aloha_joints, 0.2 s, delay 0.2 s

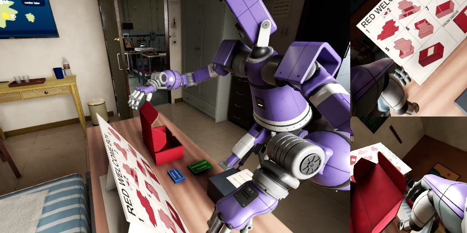R joints 61 58 -25 108 75 -35 -17, 599 -211 936, 51 27 -82, 61 56 56, 53, tips 15 13 124, 21 81 125, 4 81 125, -13 82 122. L joints 57 61 -16 98 57 -68 5, 559 395 852, 3 8 -100, -99 17 -2, 51, tips 15 -14 124, 21 -80 125, 4 -80 125, -12 -81 122. Torso joints 350. Base. Camera 762 561 1254, -37 -82 -43, -91 42 -2
[1.003, 1.059, -0.272, 1.713, 0.998, -1.181, 0.082, 0.53, 0.015, -0.014, 0.124, 0.021, -0.080, 0.125, 0.004, -0.080, 0.125, -0.012, -0.081, 0.122, 1.070, 1.009, -0.434, 1.890, 1.315, -0.608, -0.305, 0.55, 0.015, 0.013, 0.124, 0.021, 0.081, 0.125, 0.004, 0.081, 0.125, -0.013, 0.082, 0.122, 0.350, 0.000, 0.000, 0.000]

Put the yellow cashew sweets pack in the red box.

[1.305, 0.854, -0.389, 1.222, 0.783, -1.161, 0.055, 0.53, 0.015, -0.013, 0.124, 0.021, -0.080, 0.125, 0.004, -0.080, 0.125, -0.012, -0.081, 0.122, 1.069, 1.009, -0.434, 1.889, 1.317, -0.607, -0.307, 0.56, 0.015, 0.013, 0.124, 0.021, 0.081, 0.125, 0.004, 0.081, 0.125, -0.013, 0.082, 0.122, 0.350, 0.000, 0.000, 0.000]
